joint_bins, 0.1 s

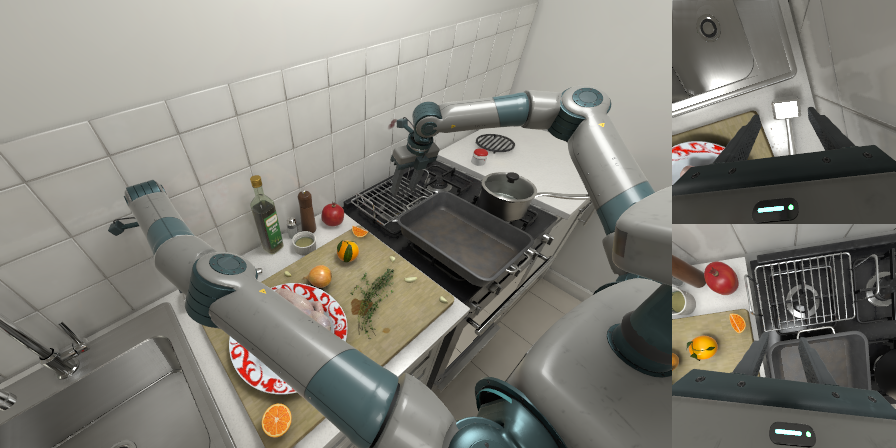R joints 117 31 -111 91 -78 76 -115, 702 -181 185, 23 0 -97, -15 -99 -3, 56. L joints 103 29 -124 24 -65 89 -100, 785 525 123, 0 8 -100, 100 -2 -1, 88. Torso joints 697. Base. Camera 79 406 788, 66 -35 -67, -50 -86 -4

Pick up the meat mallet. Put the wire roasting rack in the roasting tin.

124 129 129 120 127 125 106 112 128 128 128 128 128 128 128 175 128 128 128 128
